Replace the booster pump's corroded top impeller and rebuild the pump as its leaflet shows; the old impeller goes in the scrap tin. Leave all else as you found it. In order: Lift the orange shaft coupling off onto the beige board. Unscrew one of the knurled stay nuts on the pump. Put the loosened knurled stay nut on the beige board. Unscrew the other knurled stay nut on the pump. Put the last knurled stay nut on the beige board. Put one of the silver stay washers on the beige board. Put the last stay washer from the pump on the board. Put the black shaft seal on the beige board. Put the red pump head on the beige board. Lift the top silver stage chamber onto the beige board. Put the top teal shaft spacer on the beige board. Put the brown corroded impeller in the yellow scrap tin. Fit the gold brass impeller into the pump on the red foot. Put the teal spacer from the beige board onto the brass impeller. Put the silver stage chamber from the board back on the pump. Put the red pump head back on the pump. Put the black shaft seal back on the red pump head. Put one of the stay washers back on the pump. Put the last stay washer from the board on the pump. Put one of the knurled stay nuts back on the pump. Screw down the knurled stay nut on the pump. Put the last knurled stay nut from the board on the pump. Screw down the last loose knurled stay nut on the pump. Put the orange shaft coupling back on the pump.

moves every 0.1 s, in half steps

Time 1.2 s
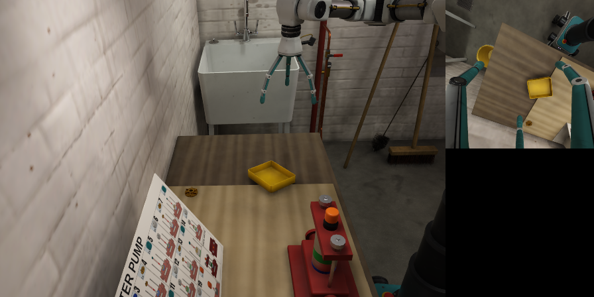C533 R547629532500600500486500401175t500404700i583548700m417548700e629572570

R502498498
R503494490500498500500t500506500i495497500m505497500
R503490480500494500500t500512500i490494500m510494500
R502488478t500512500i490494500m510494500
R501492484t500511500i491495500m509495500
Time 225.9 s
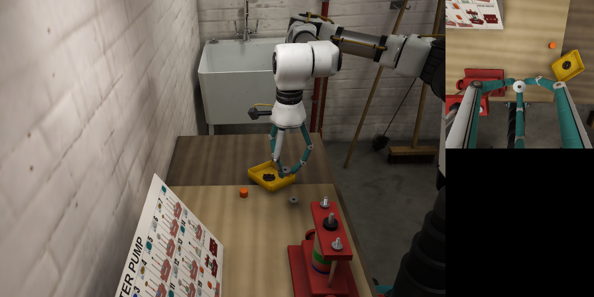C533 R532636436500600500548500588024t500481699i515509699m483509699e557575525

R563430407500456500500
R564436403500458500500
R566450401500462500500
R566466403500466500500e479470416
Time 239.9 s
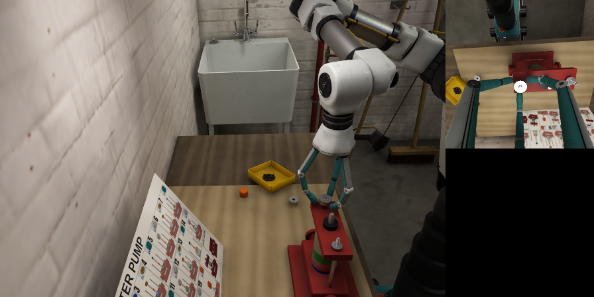C533 R551638409500600500451500413035t500476699i521512700m479512699e555548499

R503498496500358500500e484542510
R502498498500358500500
R502498498500360502500i500501500
R502498498500360502500e489538508
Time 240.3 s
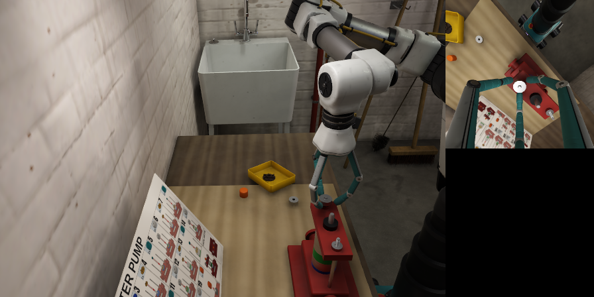C533 R551638409500600499534499406035t500476699i521512700m479512699e553555501

R502498498502360500500
R501498496502358500500
R503500496502358500500e490536500
R503500496500360500500
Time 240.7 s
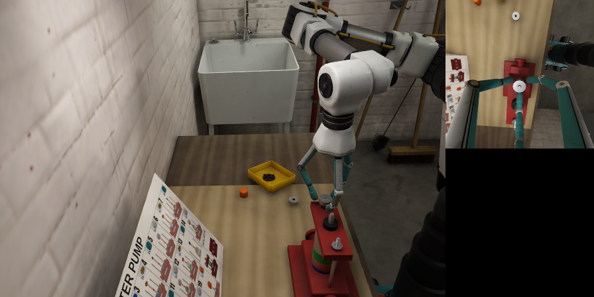C533 R551638409500600500593500464035t500476699i521512700m479512699e550562501

R502498498500360500500e493528503
R502496498500360500500
R502498498500364500500
R502500498500384500500
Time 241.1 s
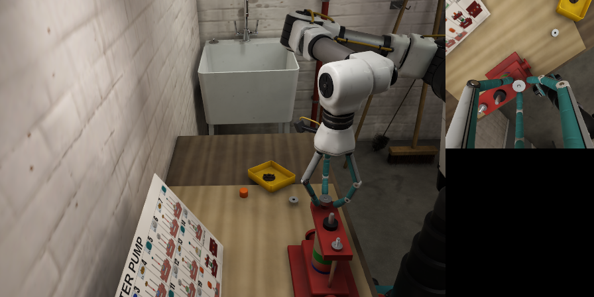C533 R551638409500600500589500546035t500476699i521512700m479512699e549567501

R500500498500412500500
R502498498500448500500
hold
hold
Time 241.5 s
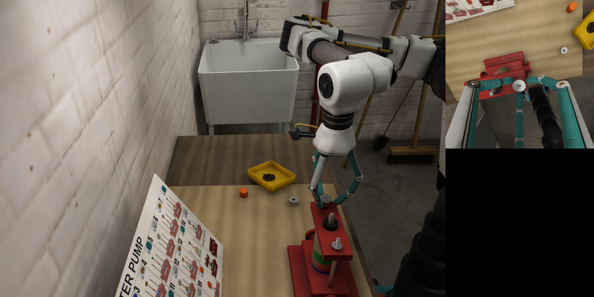C533 R551638409500600500571500571035t500476699i521512700m479512699e549570501

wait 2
R501498496500502502500t500504500i495497500m504498500
R501498496500506502500
R501498496500510500500t500504500i495497500m504498500e501494504
R501500496500516500500t500499500i495497500m504498500e502494502
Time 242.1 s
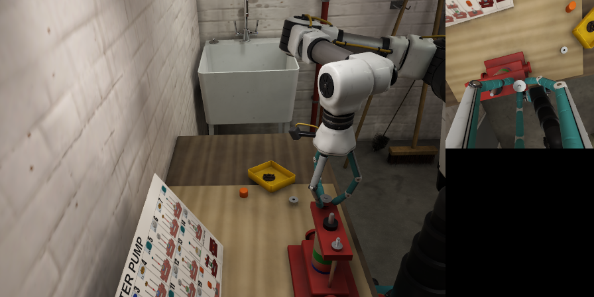C533 R550638409500600500573500569027t500479699i517510700m483510699e549570501

R501498496500532500500i499499499m504498500
R501498496500552500500t500503499i496498498m503498499
R501498496500588500500t500508498i490495496m508495497
R501500496500618500500t500512497i484492495m513491495e506474501
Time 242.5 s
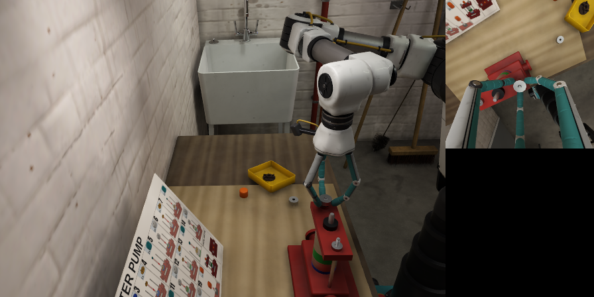C533 R550638409500600500590500544025t500481699i517508699m484511699e549568501

R503498496500638500500t500511497i482491494m515490494
R503498496500644500500
R503498496500646500500i482493494e510466504
R503498496500646500500i481494494
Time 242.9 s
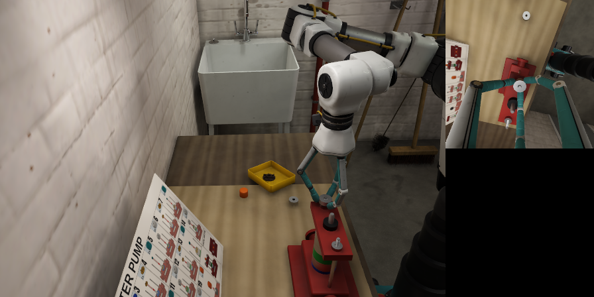C533 R550638409500600500592500462023t500482698i517507699m485511699e550563501

R503498496500646500500
R501498496500646500500e512462500
R501498496500646500500
R500498498500648500500
